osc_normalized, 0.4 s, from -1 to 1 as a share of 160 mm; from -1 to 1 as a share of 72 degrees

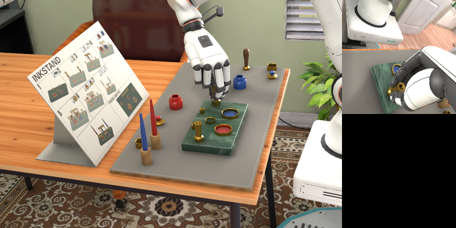R 470 -34 822, 0 0 -100, -76 65 0, 8, tips 21 50 177, 34 80 178, 9 79 178, -14 61 80, -31 60 72. Camera -6 1199 1513, 40 -77 -50, -91 -41 -8

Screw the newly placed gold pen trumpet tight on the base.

[0.000, 0.004, 0.001, 0.000, 0.003, 0.265, 0.70, 0.001, -0.042, -0.003, 0.001, 0.044, 0.001, 0.000, 0.048, 0.001, 0.004, -0.015, 0.018, -0.003, -0.006, 0.013]
